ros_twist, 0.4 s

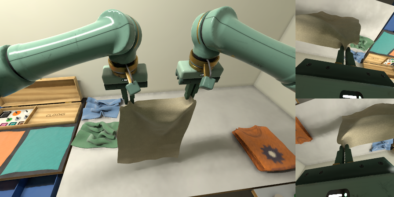R 467 -180 1184, 18 1 -98, -1 100 0, 4. L 464 16 1181, 17 -1 -99, -1 100 -1, 7. Base. Head -6 40. Camera 124 -10 1471, 76 -7 -65, -10 -100 0

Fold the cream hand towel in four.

right_twist: {linear: {x: 0.000, y: -0.001, z: 0.000}, angular: {x: 0.00, y: 0.00, z: 0.00}}
right_gripper: {position: 0.001}
left_twist: {linear: {x: 0.001, y: -0.002, z: 0.000}, angular: {x: 0.00, y: 0.00, z: 0.00}}
left_gripper: {position: 0.008}
cmd_vel: {linear: {x: 0.000, y: -0.103}, angular: {z: 0.001}}
head: {pan: 0.00, tilt: 0.00}
